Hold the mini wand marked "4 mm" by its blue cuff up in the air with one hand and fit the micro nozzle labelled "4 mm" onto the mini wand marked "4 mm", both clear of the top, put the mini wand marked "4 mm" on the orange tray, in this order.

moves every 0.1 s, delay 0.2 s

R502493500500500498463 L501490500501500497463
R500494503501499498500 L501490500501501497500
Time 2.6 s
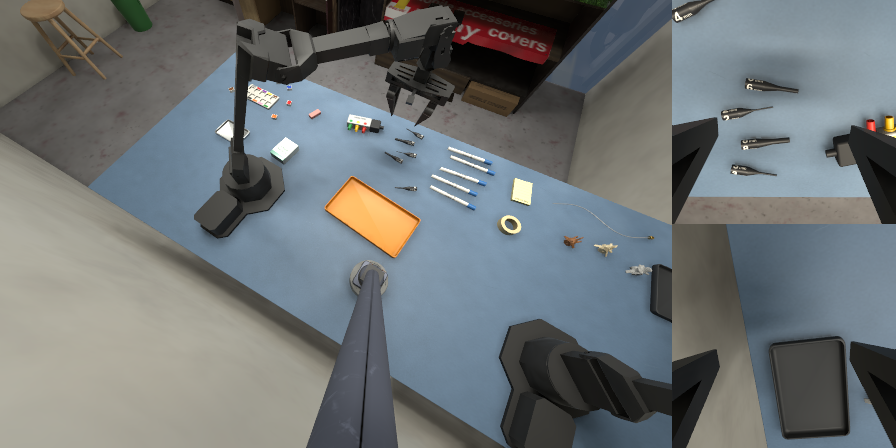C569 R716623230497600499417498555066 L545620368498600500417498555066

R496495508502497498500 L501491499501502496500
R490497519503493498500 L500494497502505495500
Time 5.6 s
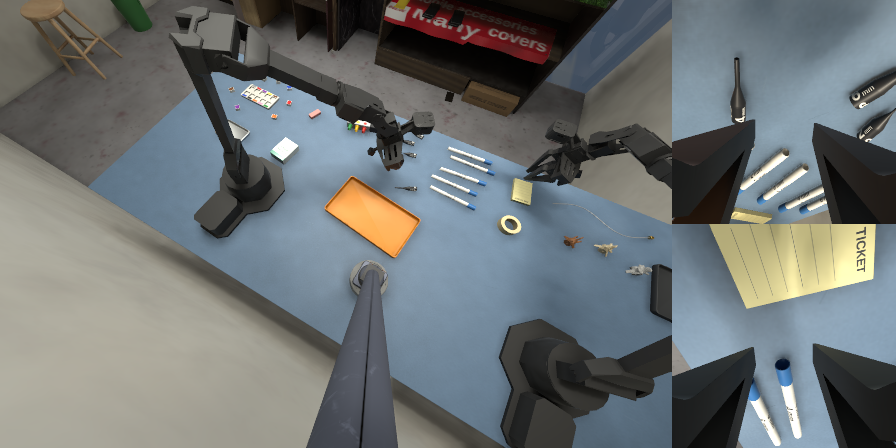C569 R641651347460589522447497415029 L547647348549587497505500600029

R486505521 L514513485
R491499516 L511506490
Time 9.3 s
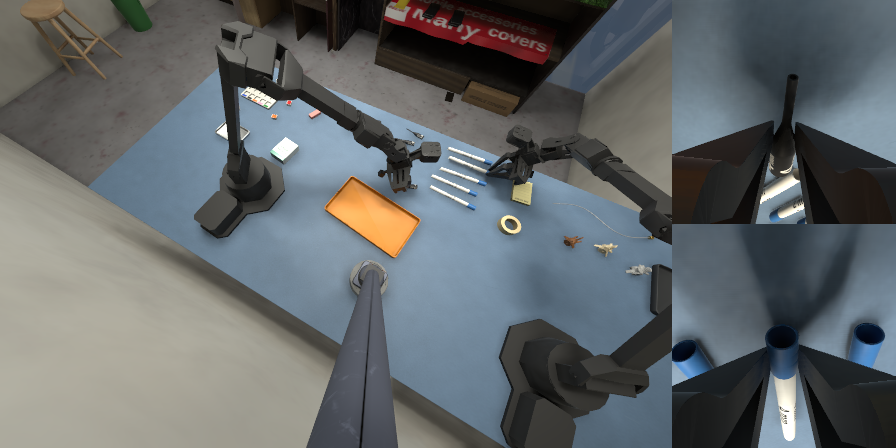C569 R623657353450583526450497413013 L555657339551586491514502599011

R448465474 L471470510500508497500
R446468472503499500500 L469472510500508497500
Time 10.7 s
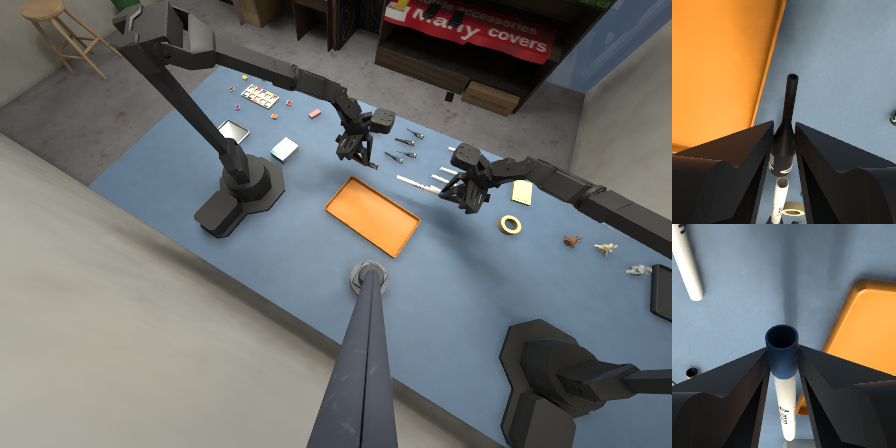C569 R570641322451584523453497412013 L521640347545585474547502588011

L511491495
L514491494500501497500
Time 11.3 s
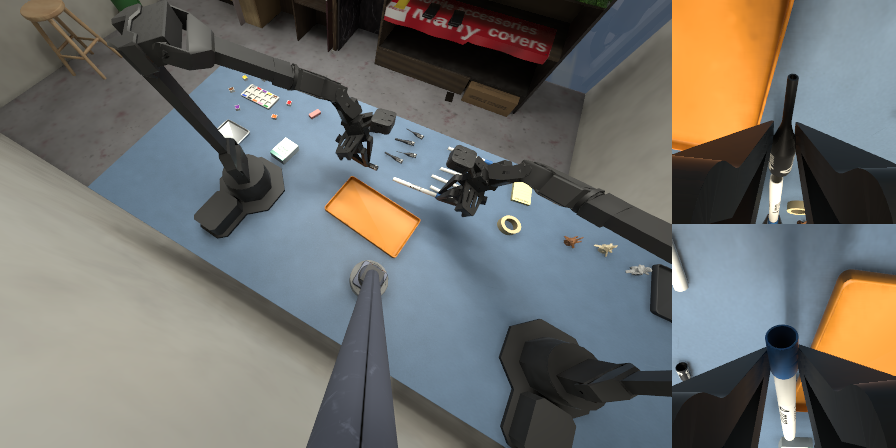C569 R570641322451584523453497412013 L523639345545585474548502588011

hold
hold
hold
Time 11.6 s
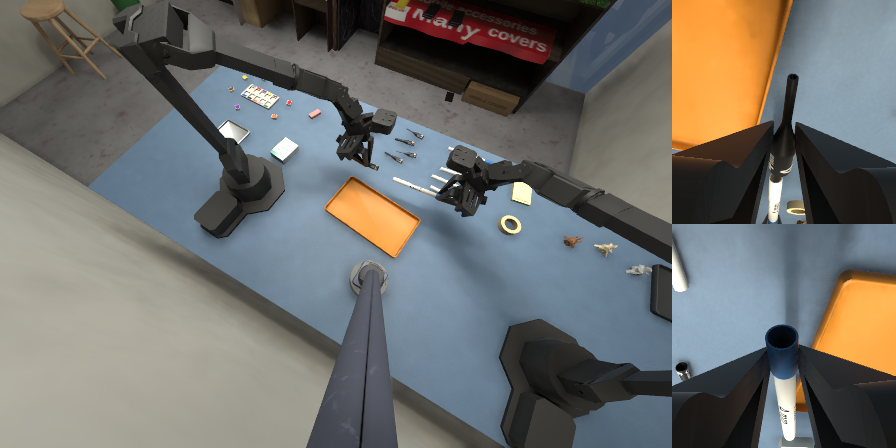C569 R570641322451584523453497412013 L523639345545585474548502588011

L510493497
L513495495500499497500
L518498492500499496500
L521500490499498495500
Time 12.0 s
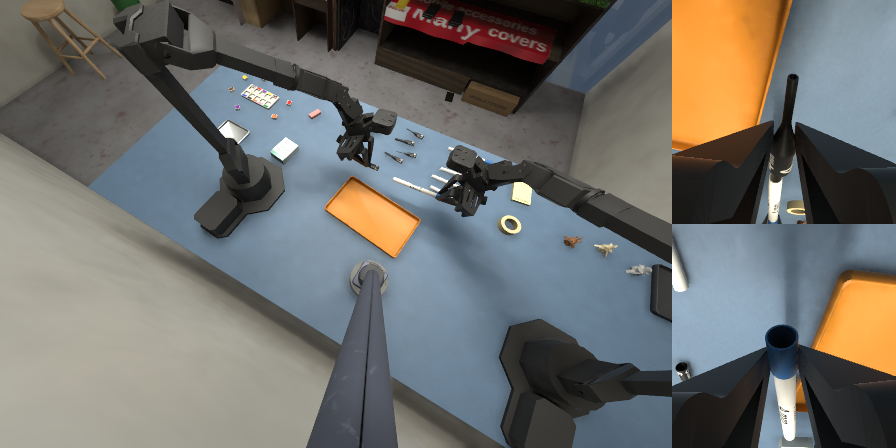C569 R570641322451584523453497412013 L524640345545585474548502588011

L523500489
L523498489
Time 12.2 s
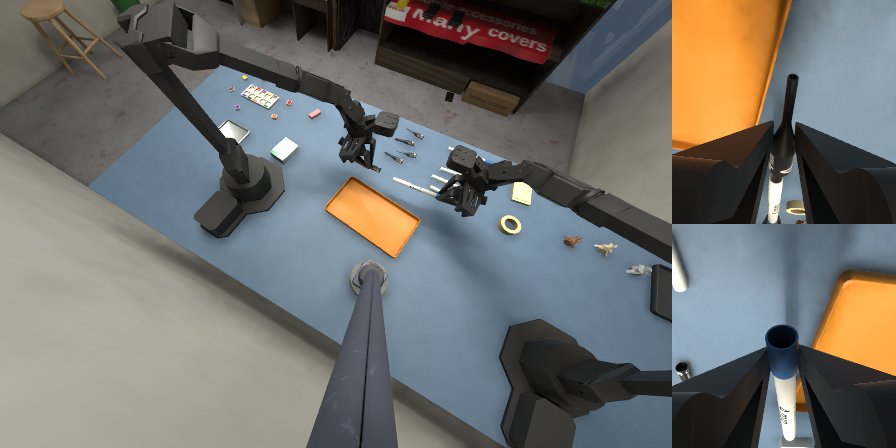C569 R570641322451584523453497412013 L526641343546585474547502588011

L520495491
L517493493
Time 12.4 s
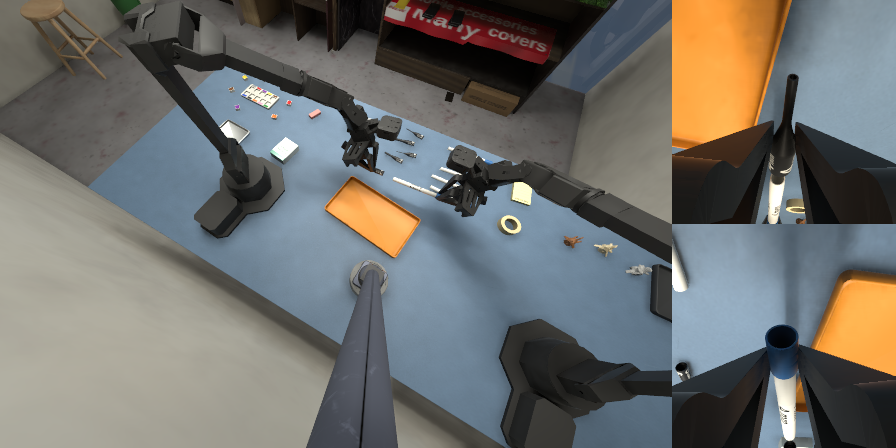C569 R570641322451584523453497412013 L528642342547584474546502589011

L514492496
L513492497
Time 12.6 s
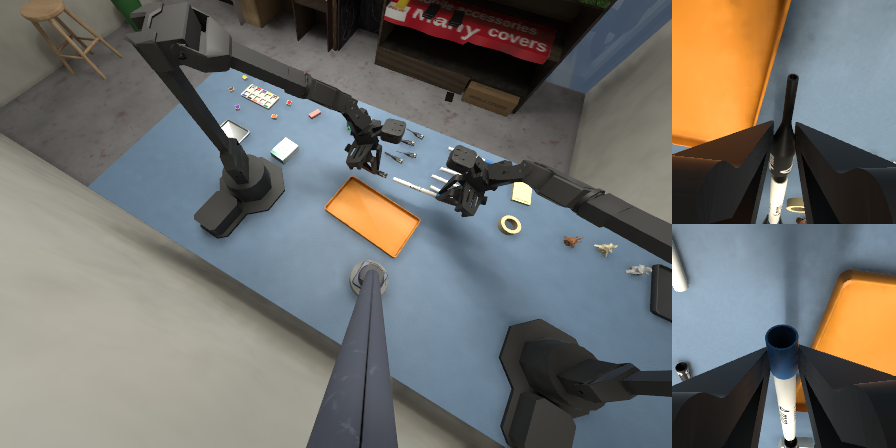C569 R570641322451584523453497412013 L530643340547584474546502589011

L512491497
L511491497
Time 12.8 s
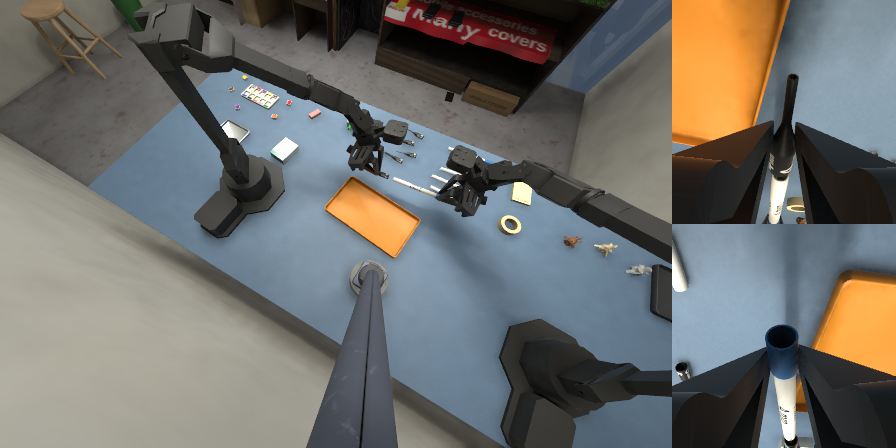C569 R570641322451584523453497412013 L531643340547584474546502589011

hold
hold
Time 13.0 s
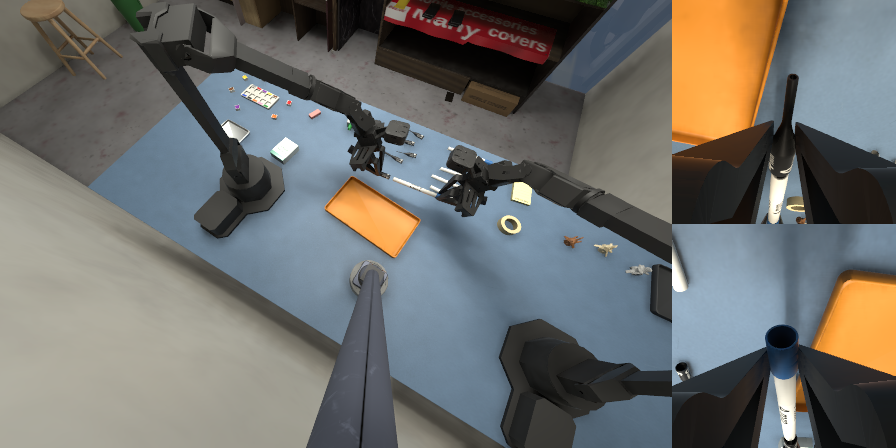C569 R570641322451584523453497412013 L532643340547584474546502589011

L508492499
hold
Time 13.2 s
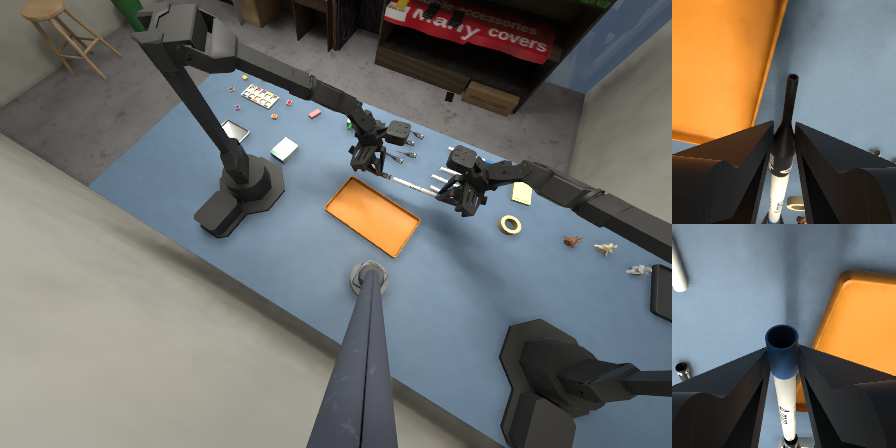C569 R570641322451584523453497412013 L532643340547584474546502589011

hold
L509492499
L510492498
L511492498
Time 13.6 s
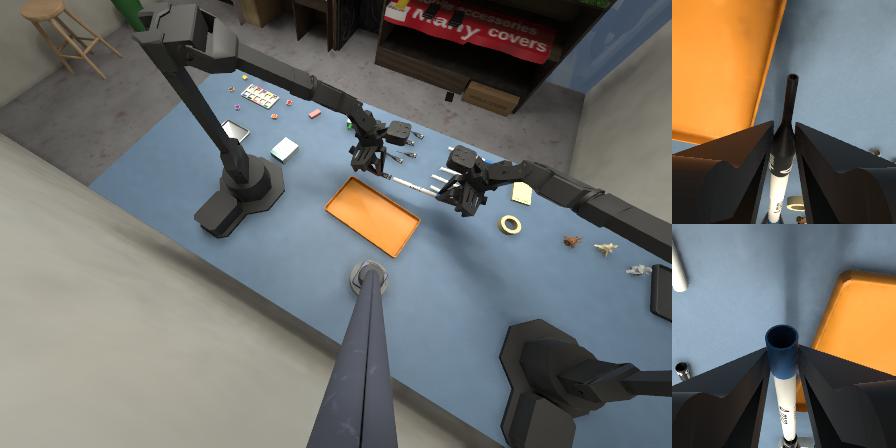C569 R570641322451584523453497412013 L532643339547584474546502589011

L511492497
L511491498
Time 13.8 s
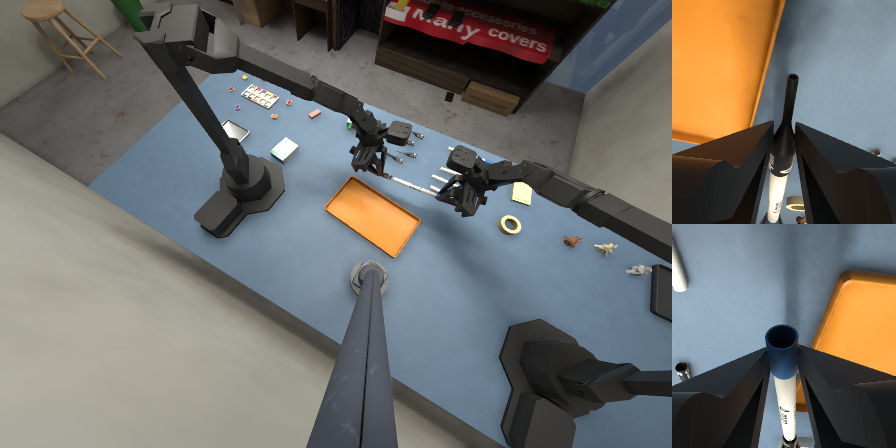C569 R570641321451584523453497412013 L533643339547584474546502589011

L510491498
L510491498
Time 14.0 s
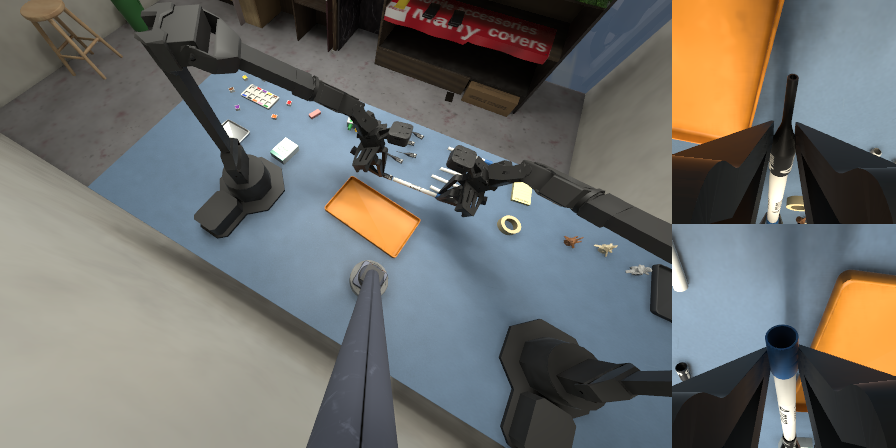C569 R570641321451584523453497412013 L534643339547584474546502589011

L510491498500500497500
L510491497
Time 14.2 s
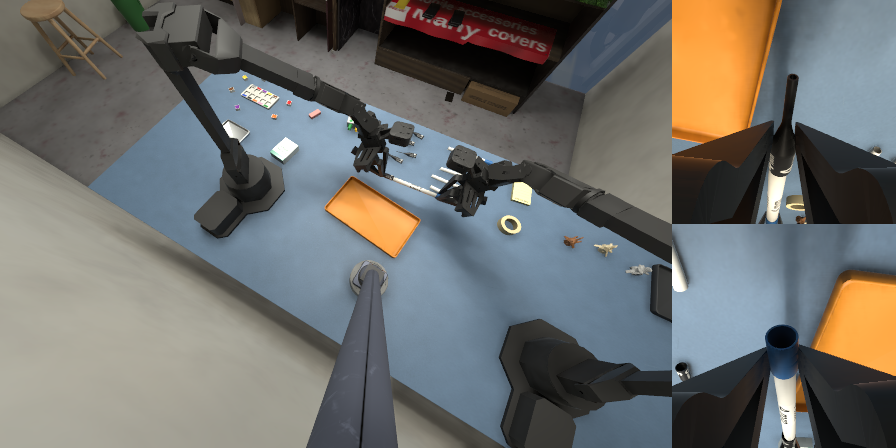C569 R570641321451584523453497412013 L534643339547584474546502589011

hold
L510490496
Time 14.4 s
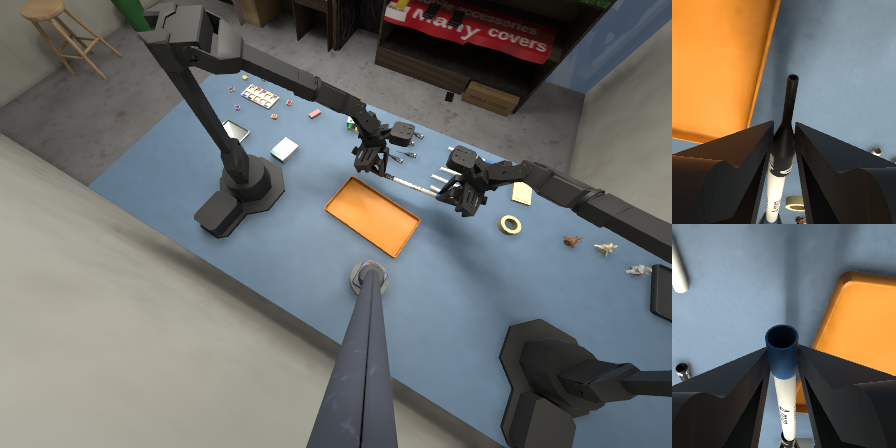C569 R570641321451584523453497412013 L534643339547584474546502589011

L510490496
L511490495
hold
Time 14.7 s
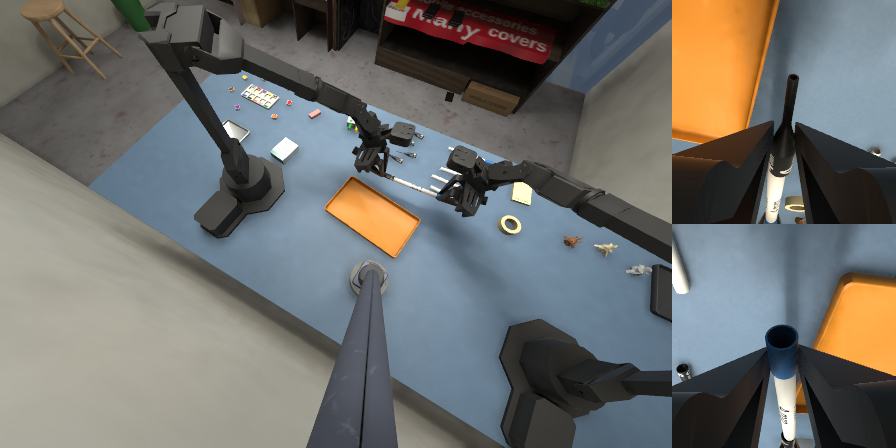C569 R570641322451584523453497412013 L535643339547584474546502589011

L511489494
L511488494
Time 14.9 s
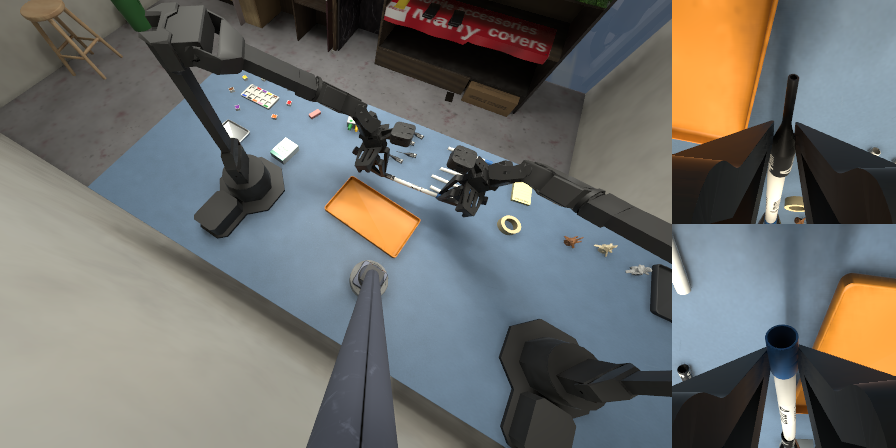C569 R570641322452584523453497412013 L535643339547585474545502589011

L511488494
hold
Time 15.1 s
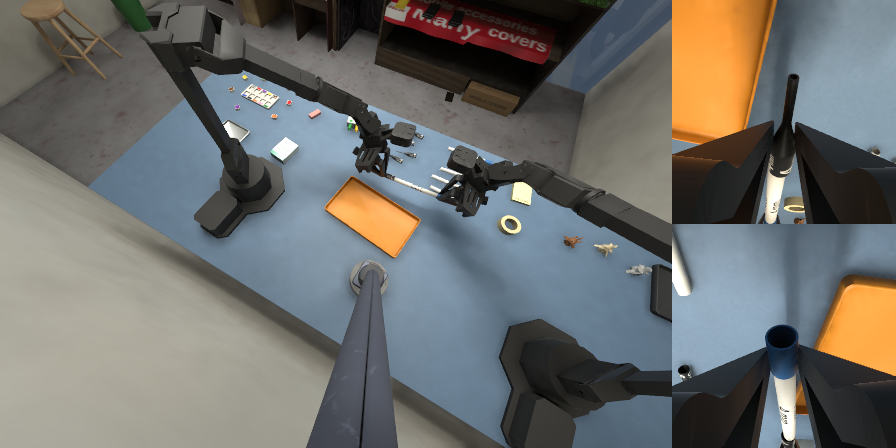C569 R570641322452585523453497412013 L535643339547585474545502589011

hold
L506489496
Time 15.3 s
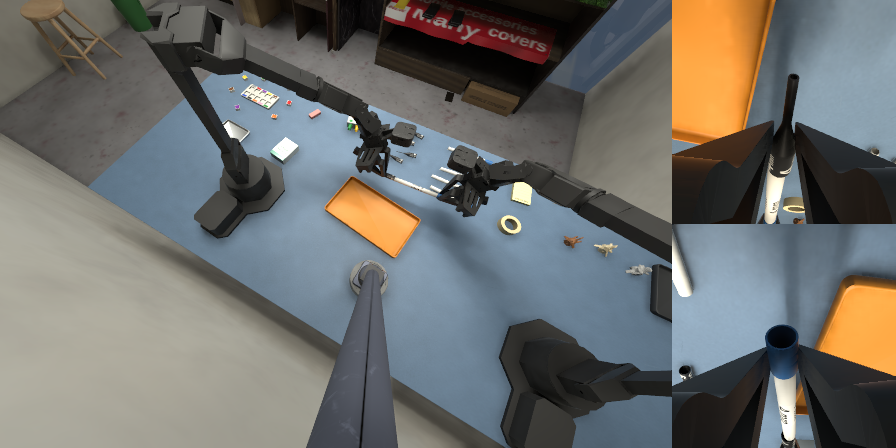C569 R571641322452585523453497412013 L535644339547585474545502589011

L501490499
L497491502
L493492504
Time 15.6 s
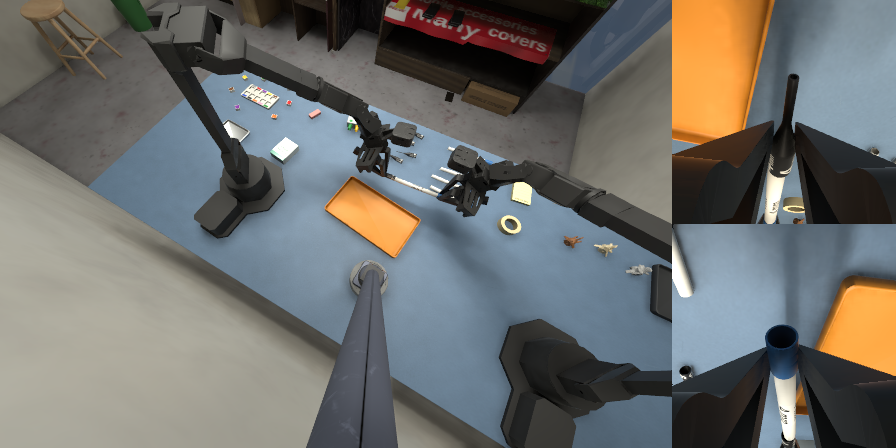C569 R571641322452585523453497412013 L535644339547585474546502589011

L493491506
hold
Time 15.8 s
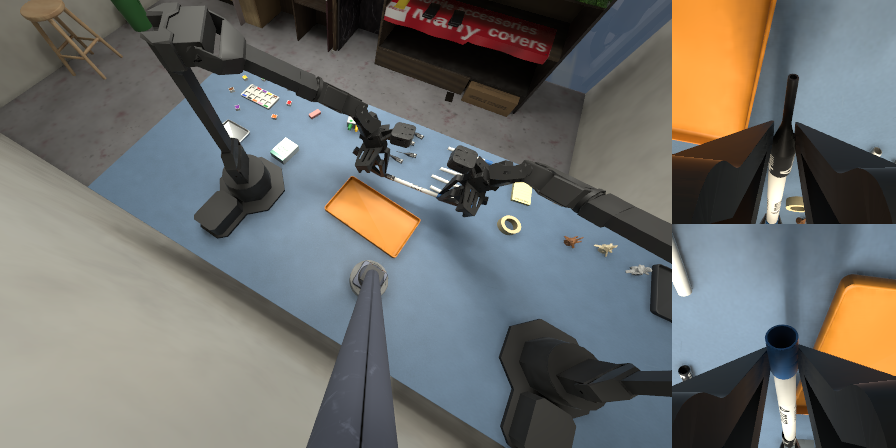C569 R570641321451584523453497412013 L534644339547584473547502588011

L501490503
L504490500
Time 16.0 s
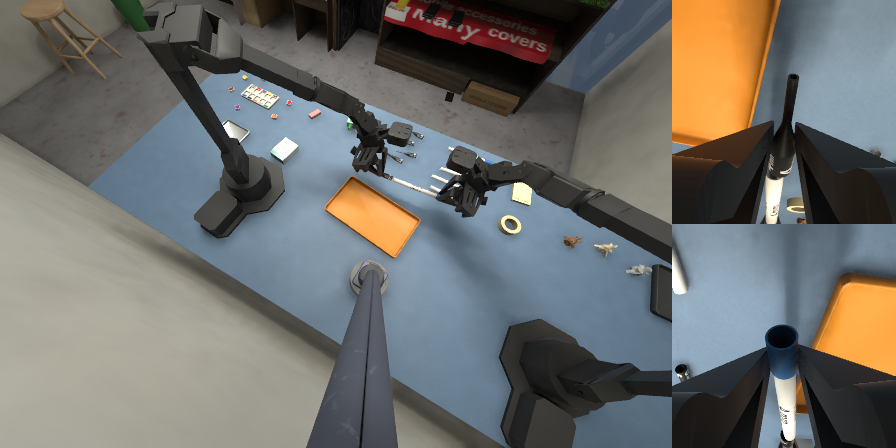C569 R570641321451584523453497412013 L533644340547584473546502589011

L506490499
L507490498
L508490498
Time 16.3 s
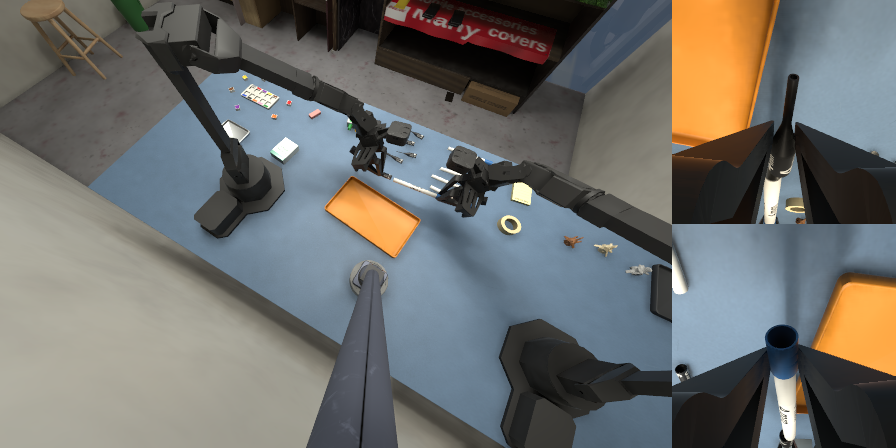C569 R570641321451584523453497412013 L533644340547584474546502589011

L509490497
L510490498
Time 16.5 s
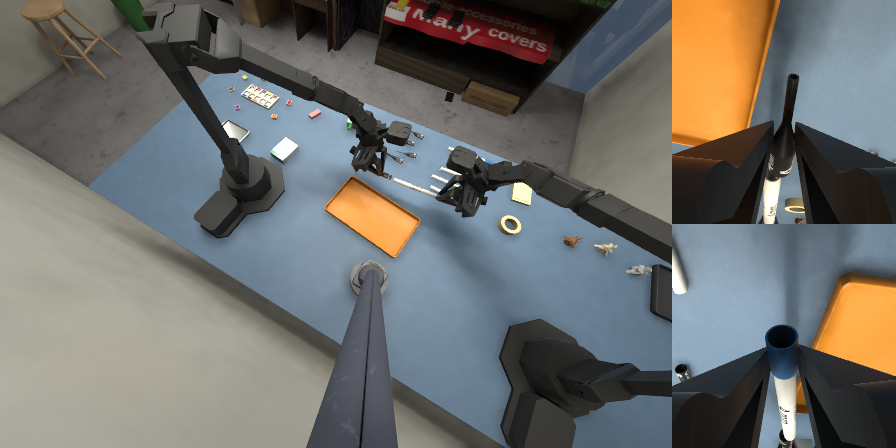C569 R570641321451584523453497412013 L533644340547584474546502589011

L510490498
hold
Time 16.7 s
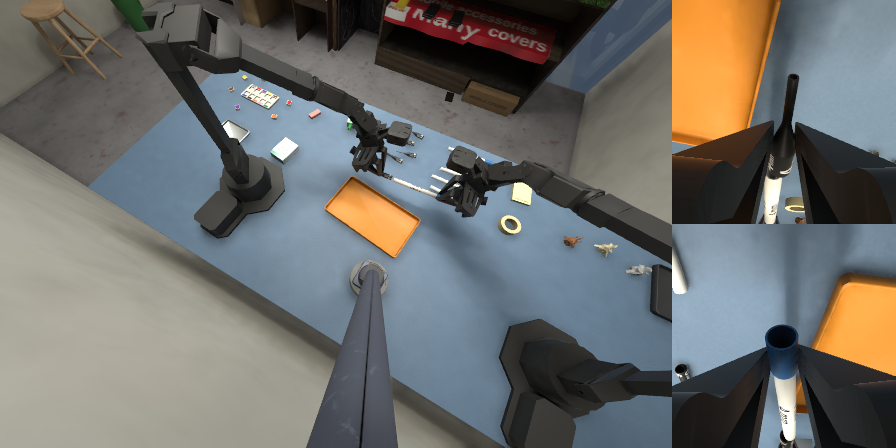C569 R570641321451584523453497412013 L533644340547584474546502589011

hold
L508491498
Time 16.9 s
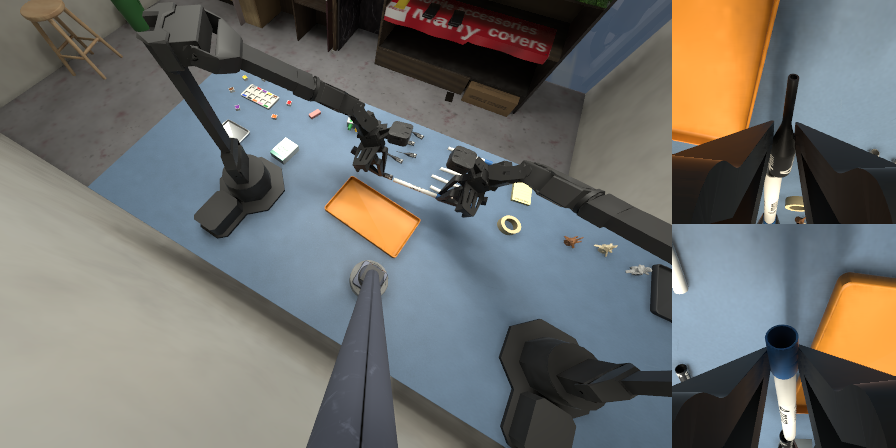C569 R570641321451584523453497412013 L534643340547584474546502589011

hold
hold
hold
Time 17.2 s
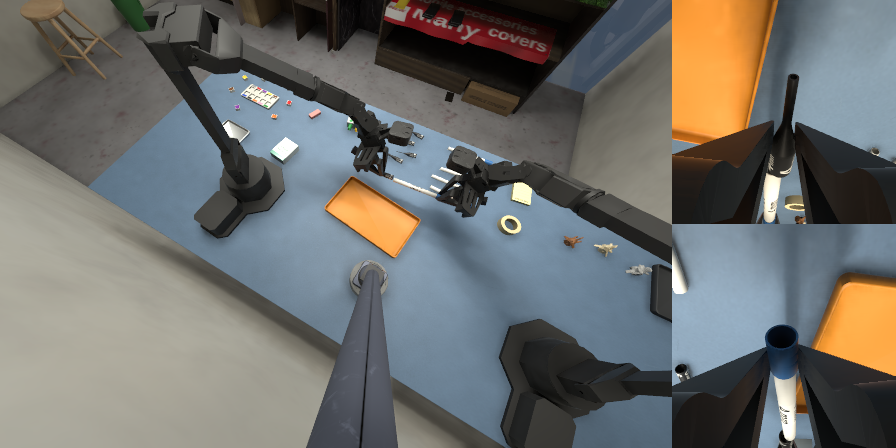C569 R570641321451584523453497412013 L534643340547584474546502589011

hold
L506492498
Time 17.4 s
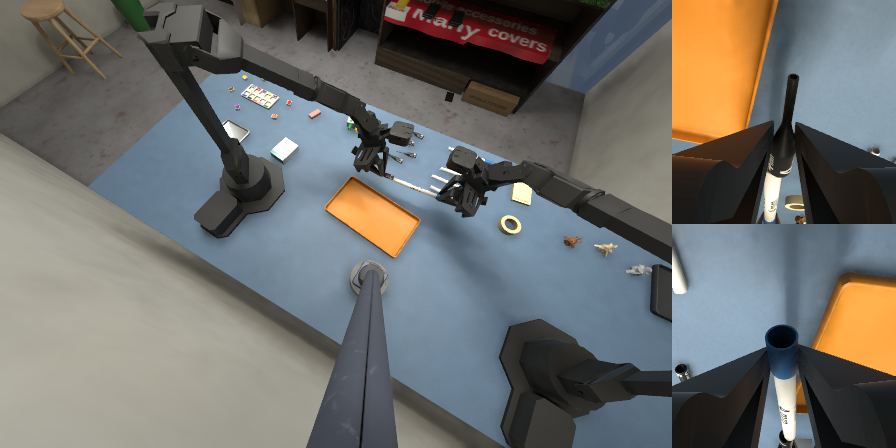C569 R570641321451584523453497412013 L534643340547584474546502589011

L506492497
L506492496500501497500
L506493496
hold
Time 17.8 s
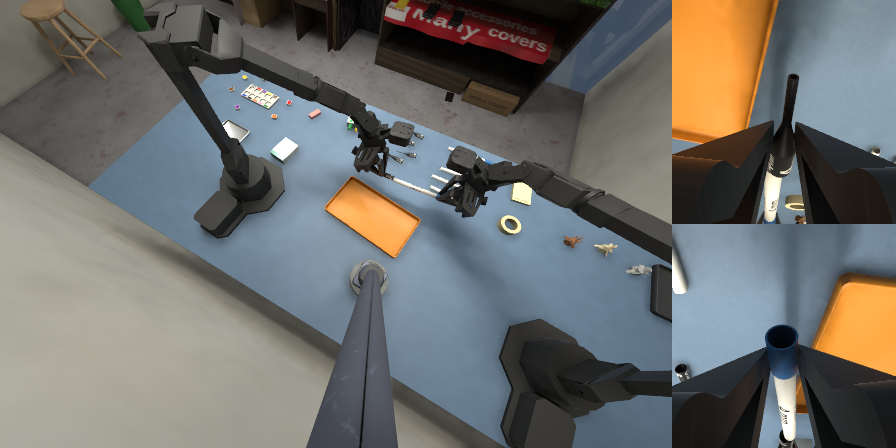C569 R570641321451584523453497412013 L534643339548584474546502589011

L505493497
hold
hold
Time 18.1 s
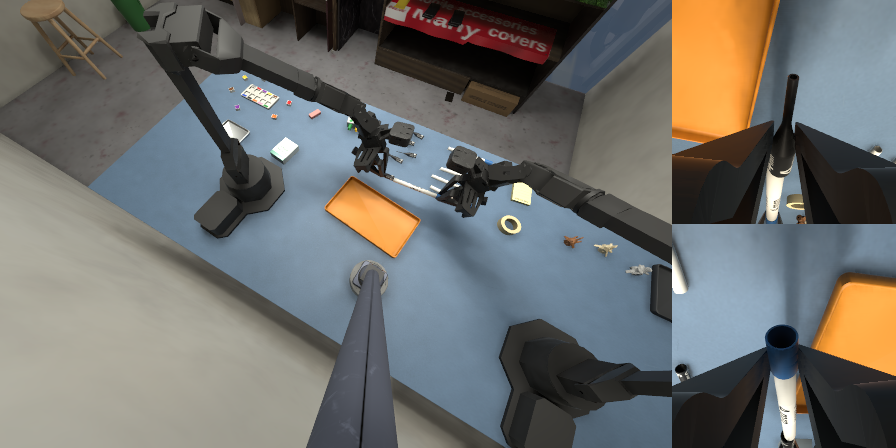C569 R570641321451584523453497412013 L534643339547584473546502589011

L505494496500501498500
L505494495
hold
L505494495
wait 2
L502493497500500498500
L500493499
L497493501500499497500
L495493503
L496491503
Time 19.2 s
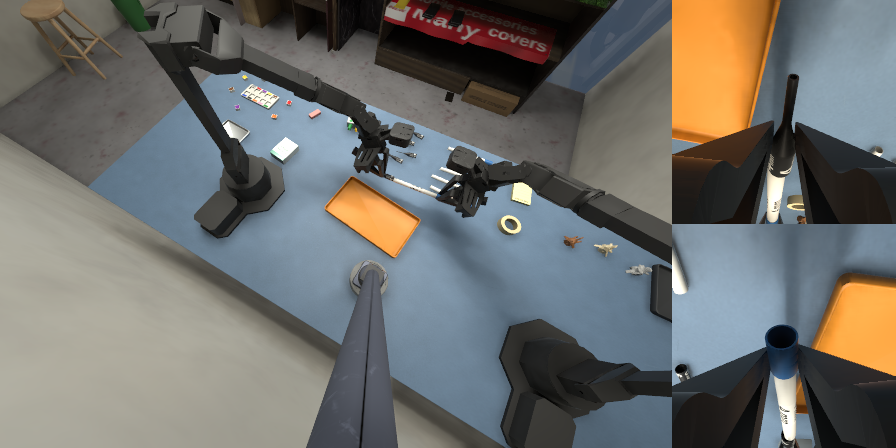C569 R570641321451584523453497412013 L534644339547584474546502589011

hold
L502490502
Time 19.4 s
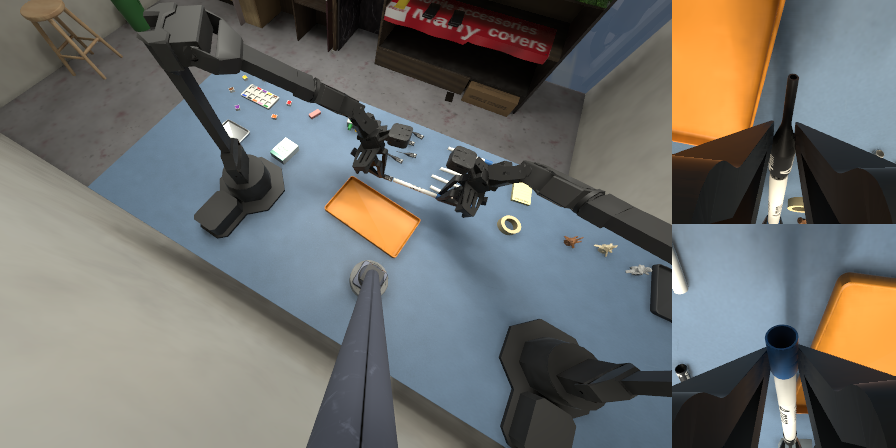C569 R570641321451584523453497412013 L533644339547584473546502589011

L505490501
L506490500
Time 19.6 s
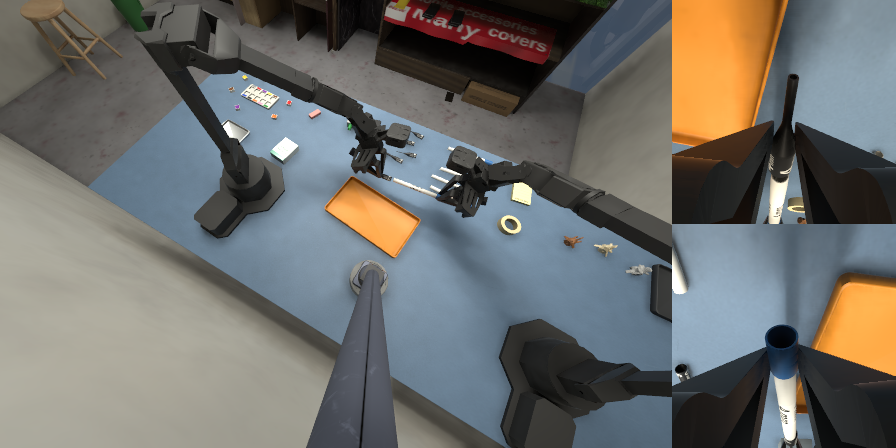C569 R570641321451584523453497412013 L533644339547584474546502589011

L508490499
L509490499
L510489498
L510490497
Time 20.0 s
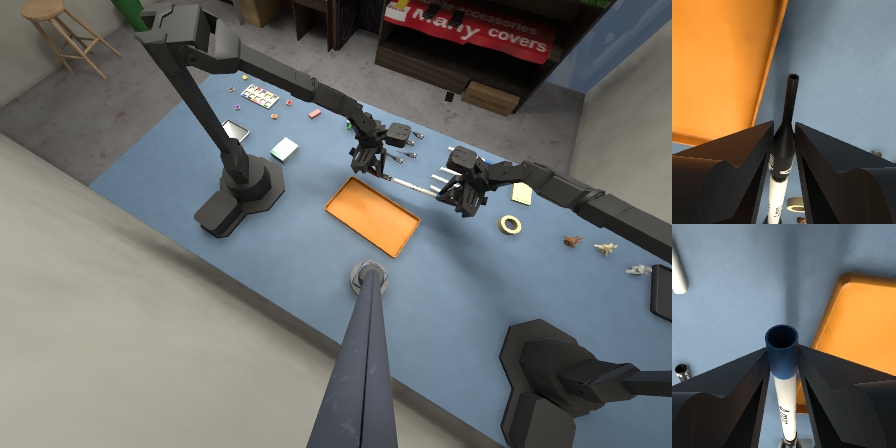C569 R570641321451584523453497412013 L533644339548584474546502589011

L510491497
hold
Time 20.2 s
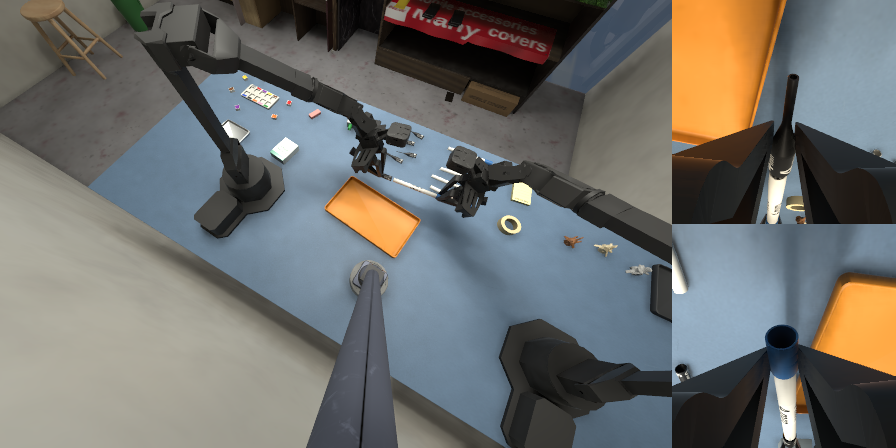C569 R570641321451584523453497412013 L533644339548584474546502589011

L509491498
L509491498
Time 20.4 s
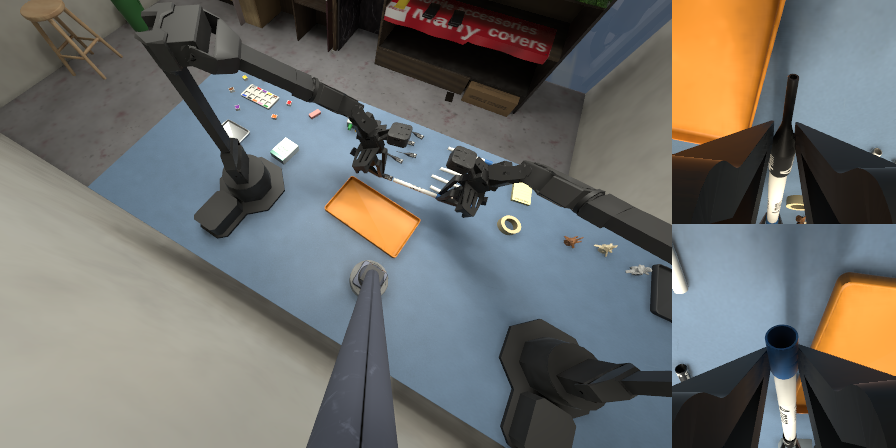C569 R570641321451584523453497412013 L534644339548584474546502589011

L510491498
L510491498
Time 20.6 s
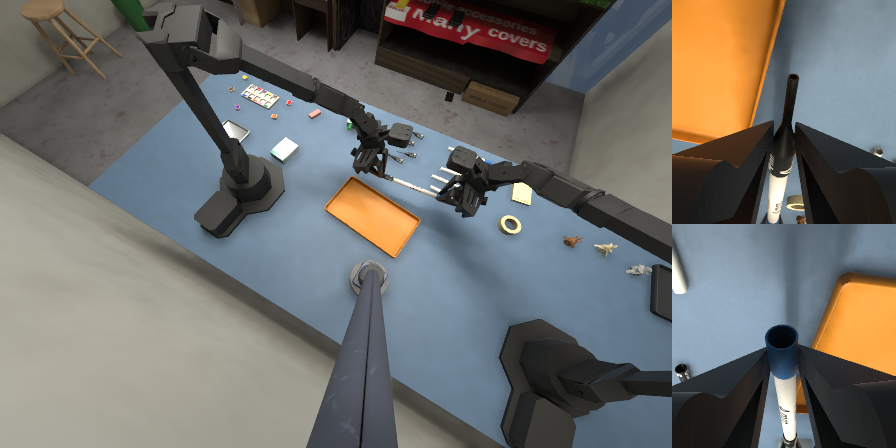C569 R570641321451584523453497412013 L534644339548584474546502589011

L510491498
L510491498
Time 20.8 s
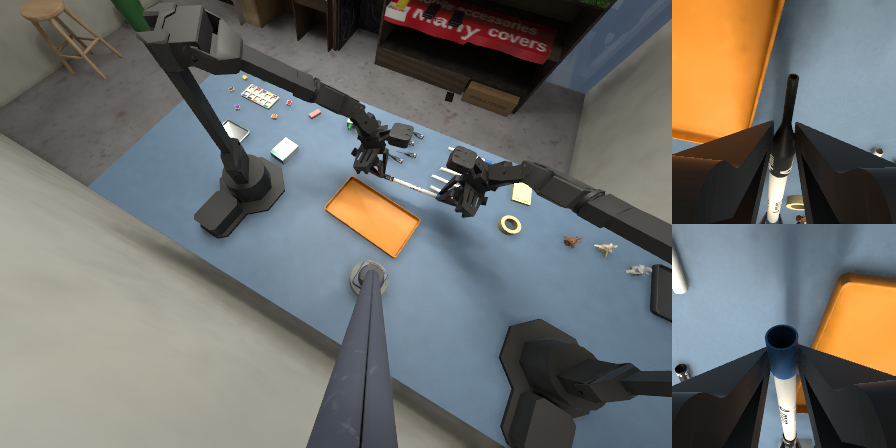C569 R570641321451584523453497412013 L534644338548584474546502589011

L510491498
L510491498
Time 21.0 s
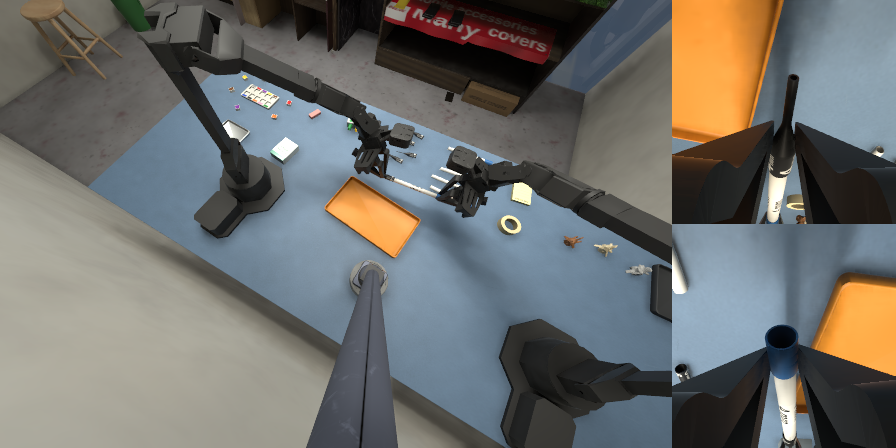C569 R570641321451584523453497412013 L535643338548584474546502589010

L510491497
hold
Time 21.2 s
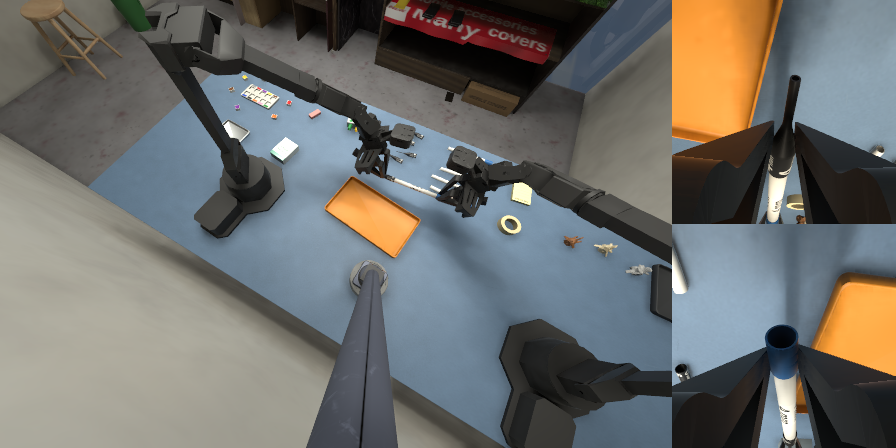C569 R570641321451584523453497412013 L535644338548584474546502589010

hold
hold
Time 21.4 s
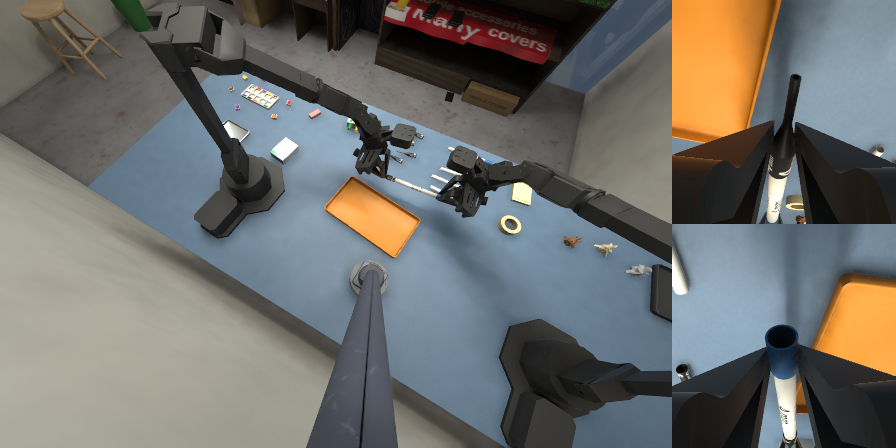C569 R570641321451584523453497412013 L535644338547584474546502589010

R494485501 L510489495
R491484501504499502500 L511488494500501496500
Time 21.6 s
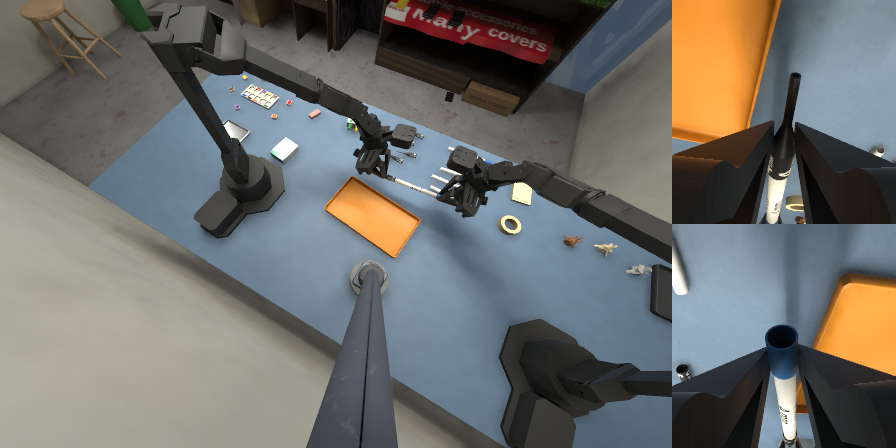C569 R570641321451584523453497412013 L535644338547584474546502589010

R488484500504499503500 L512487492
R485483500 L514486490
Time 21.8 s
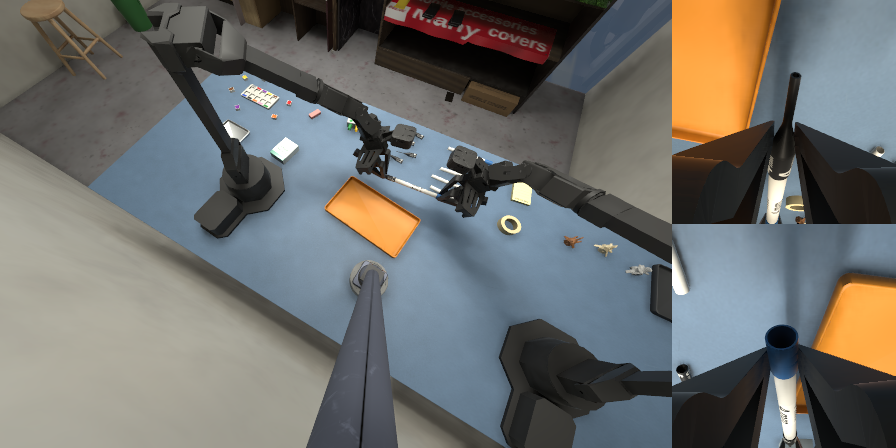C569 R570641321452584523453497412013 L536644338547584474545502589010

R482482499504498504500 L515485488499502495500
R480482498 L516485487
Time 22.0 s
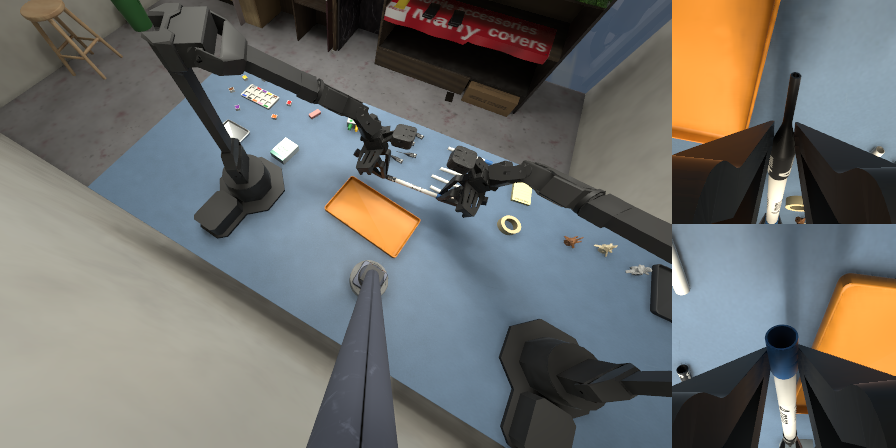C569 R570641321451584523453497412013 L536644338547584474546502589010

R477481498504497504500 L516483486499502494500
R475481497 L517482484
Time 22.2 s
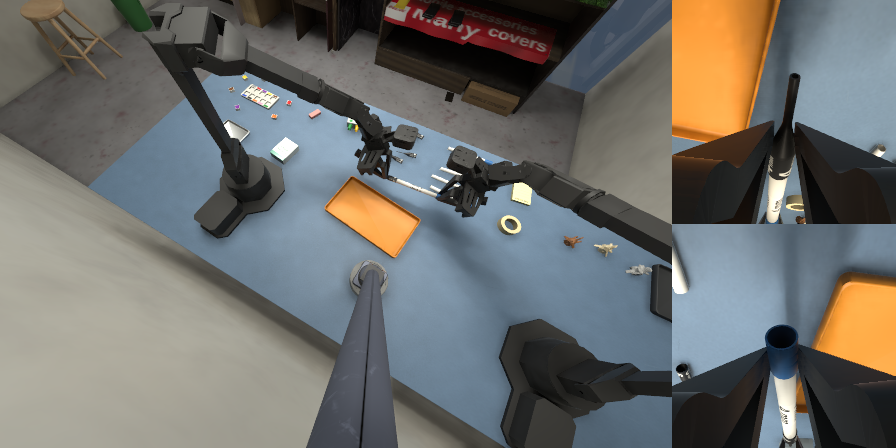C569 R570641321451584523453497412013 L536644338547584474546502589010

R473480497505496505500 L516481484499503493500
R472480497 L516481484
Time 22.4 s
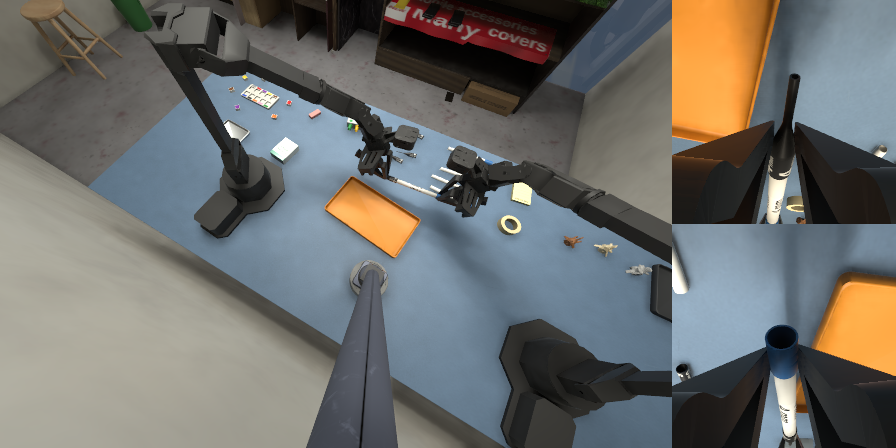C569 R570641321451584523453497412013 L537644337547584474546502589010

L515481484
hold
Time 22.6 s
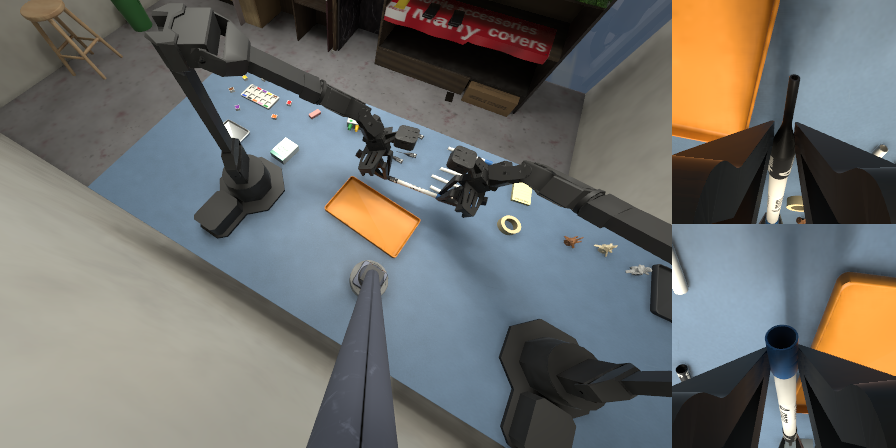C569 R569641321451584523453496412013 L537644337547584474546502589010

hold
R472480497 L515481486499504493500
R471480497 L516481485498505493500
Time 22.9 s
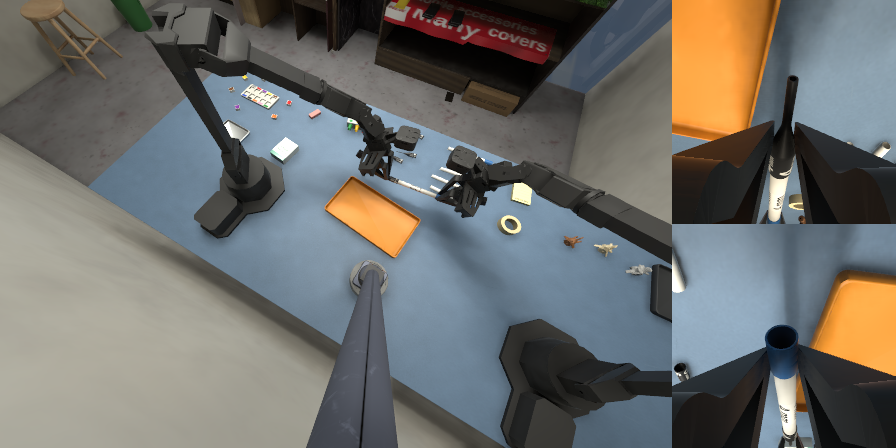C569 R569641321451584523453496412013 L537644337547584474546502589010

R470480496505496505500 L516481485498504492500
L516481486497502491500
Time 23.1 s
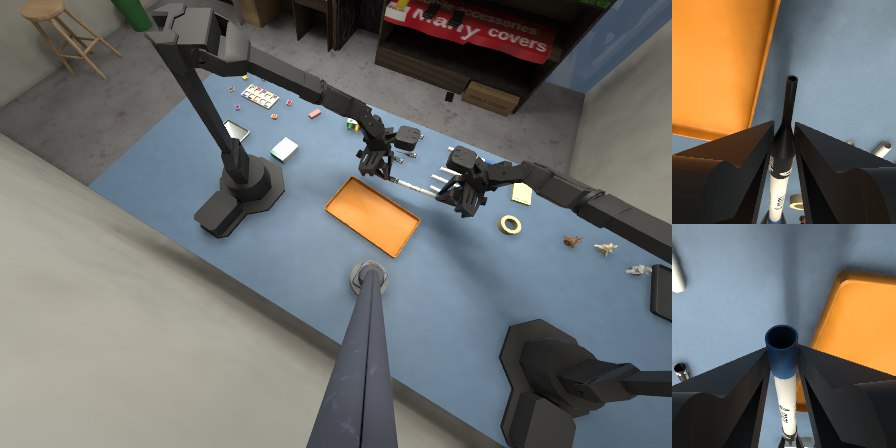C569 R569641321451584523453496412013 L537644337547584473548501588010

L516481485497500491500
L515481484497497492500
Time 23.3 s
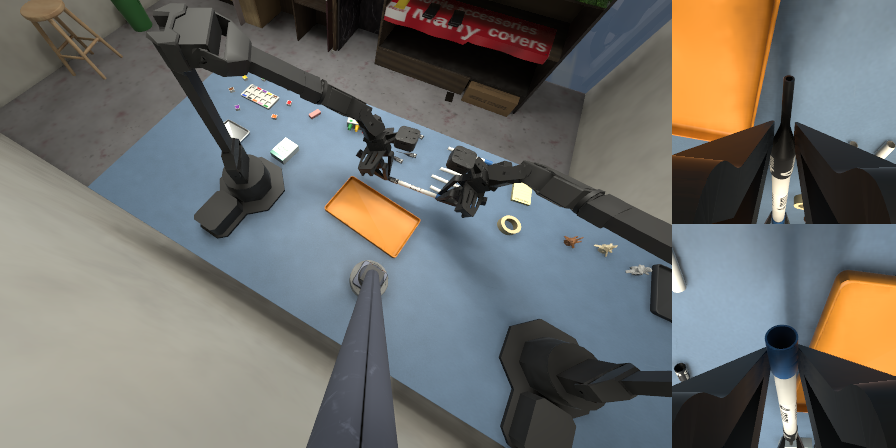C569 R569641321451584523453497412013 L537644337547584472549502587010

L514481483499498495500
L513481483500499497500
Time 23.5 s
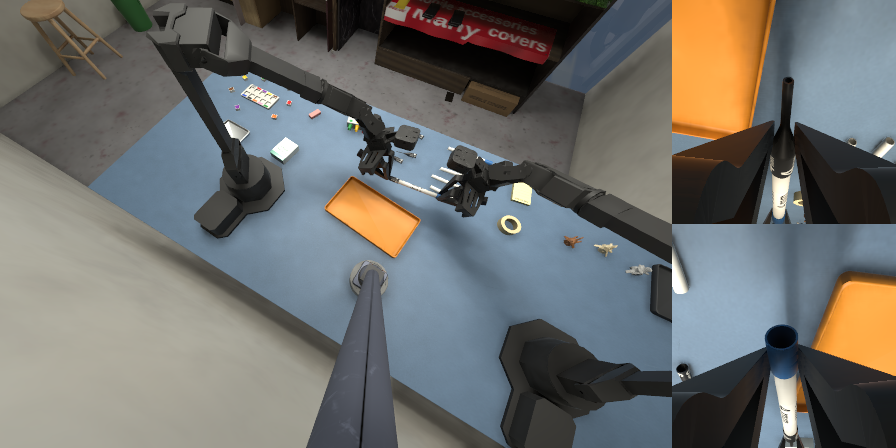C569 R570641321451584523453497412013 L538643337548583472548501588010

L512480484501503497500
L514480485500505495500
